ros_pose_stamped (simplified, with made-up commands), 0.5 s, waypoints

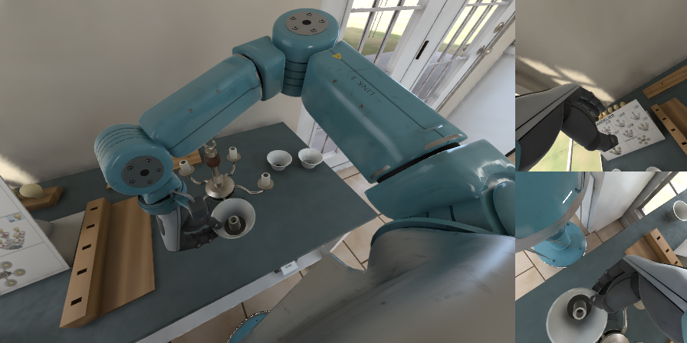R 351 -70 161, -4 -64 -76, -2 76 -64, 4, tips 15 34 125, 22 53 125, 4 53 126. L 539 329 549, 0 0 -100, -100 0 0, 50, tips 15 -14 125, 21 -79 125, 4 -80 126. Base. Head -37 47. Camera 167 -49 517, 54 -41 -73, -61 -79 0
right_pose: {position: {x: 0.3510, y: -0.0700, z: 0.1611}, orientation: {x: 0.004, y: -0.939, z: 0.343, w: 0.025}}
right_gripper: {position: 0.0041}
right_thumb: {thumb_x: 0.0154, thumb_y: 0.0343, thumb_z: 0.1246}
right_index: {index_x: 0.0216, index_y: 0.0535, index_z: 0.1253}
right_middle: {middle_x: 0.0042, middle_y: 0.0533, middle_z: 0.1258}
left_pose: {position: {x: 0.5392, y: 0.3293, z: 0.5488}, orientation: {x: -0.705, y: 0.709, z: 0.000, w: 0.002}}
left_gripper: {position: 0.0503}
left_thumb: {thumb_x: 0.0148, thumb_y: -0.0141, thumb_z: 0.1245}
left_index: {index_x: 0.0215, index_y: -0.0792, index_z: 0.1251}
left_middle: {middle_x: 0.0037, middle_y: -0.0796, middle_z: 0.1255}
base: {forward: 0.0000, left: 0.0000, turn_left: 0.000}
head: {pan: -0.654, tilt: 0.821}

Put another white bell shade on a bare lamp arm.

right_pose: {position: {x: 0.3510, y: -0.0698, z: 0.1611}, orientation: {x: 0.004, y: -0.939, z: 0.343, w: 0.025}}
right_gripper: {position: 0.0306}
right_thumb: {thumb_x: 0.0153, thumb_y: 0.0236, thumb_z: 0.1246}
right_index: {index_x: 0.0216, index_y: 0.0685, index_z: 0.1253}
right_middle: {middle_x: 0.0042, middle_y: 0.0699, middle_z: 0.1255}
left_pose: {position: {x: 0.5391, y: 0.3293, z: 0.5489}, orientation: {x: -0.705, y: 0.709, z: 0.000, w: 0.002}}
left_gripper: {position: 0.0504}
left_thumb: {thumb_x: 0.0147, thumb_y: -0.0142, thumb_z: 0.1245}
left_index: {index_x: 0.0214, index_y: -0.0793, index_z: 0.1250}
